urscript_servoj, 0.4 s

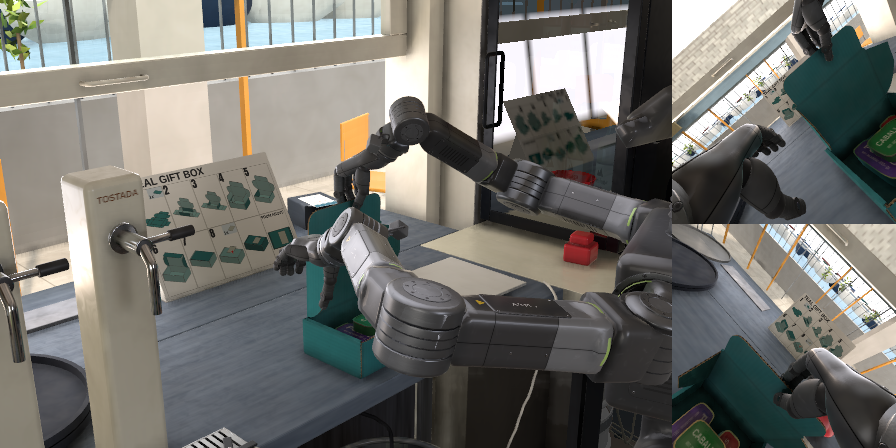R joints 96 14 -59 68 50 -94 43, 620 -75 270, 7 -1 -100, 100 -1 7, 0, tips 16 41 125, 20 57 125, 5 53 126, -12 49 121, -27 51 109. L joints 108 50 -100 102 67 -41 42, 580 149 198, 34 -16 -93, -83 41 -37, 80, tips 15 -1 124, 21 -96 126, 4 -97 125, -12 -97 122, -28 -97 106. Torso joints 379. Base. Camera -116 1232 729, 48 -82 -31, -86 -50 -2
servoj([1.6691, 0.2416, -1.0340, 1.1915, 0.8690, -1.6437, 0.7567]) # right
rq_move(255) # right
set_thumb([0.016, 0.041, 0.125]) # right
set_index([0.020, 0.057, 0.125]) # right
set_middle([0.005, 0.053, 0.126]) # right
set_ring([-0.012, 0.049, 0.121]) # right
set_little([-0.027, 0.051, 0.109]) # right
servoj([1.8912, 0.8647, -1.7450, 1.7801, 1.1730, -0.7128, 0.7277]) # left
rq_move(42) # left
set_thumb([0.015, -0.001, 0.124]) # left
set_index([0.021, -0.096, 0.126]) # left
set_middle([0.004, -0.097, 0.125]) # left
set_ring([-0.012, -0.097, 0.122]) # left
set_little([-0.028, -0.097, 0.106]) # left
set_torso([0.379])
set_base([0.000, 0.000, 0.0000])

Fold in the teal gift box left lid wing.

servoj([1.6679, 0.2433, -1.0341, 1.1952, 0.8693, -1.6448, 0.7579]) # right
rq_move(220) # right
set_thumb([0.015, 0.030, 0.124]) # right
set_index([0.020, 0.066, 0.125]) # right
set_middle([0.005, 0.063, 0.126]) # right
set_ring([-0.012, 0.062, 0.121]) # right
set_little([-0.027, 0.061, 0.109]) # right
rq_move(128) # left
set_thumb([0.015, -0.015, 0.124]) # left
set_index([0.021, -0.077, 0.125]) # left
set_middle([0.004, -0.078, 0.125]) # left
set_ring([-0.012, -0.080, 0.122]) # left
set_little([-0.028, -0.085, 0.109]) # left
set_base([0.000, 0.000, -0.0001])
